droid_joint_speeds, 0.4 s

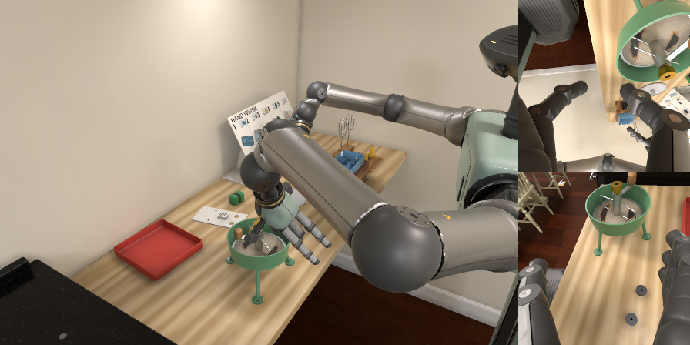R joints 80 46 -67 85 -68 42 136, 576 -89 215, -12 87 -49, 99 11 -5, 126, tips 0 -75 145, 23 74 147, 0 74 147, -23 74 147. L joints 126 58 -111 108 -71 40 -52, 486 220 226, -6 -46 -89, 95 -31 10, 36, tips 0 28 145, 23 -100 131, 0 -26 147, -23 -100 131. Torso joints 645. Camera 250 918 771, 35 -81 -47, -92 -39 -1

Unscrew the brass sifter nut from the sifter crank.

[0.00, 0.00, 0.00, 0.00, 0.00, 0.00, 0.00, 0.00, 0.000, 0.000, 0.000, 0.000, 0.000, 0.000, 0.000, 0.000, 0.000, 0.000, 0.000, 0.000, 0.15, -0.58, -0.17, -0.07, 0.01, -0.36, -1.26, 0.71, 0.000, 0.000, 0.000, 0.000, 0.000, 0.000, 0.000, 0.000, 0.000, 0.000, 0.000, 0.000, -0.003]
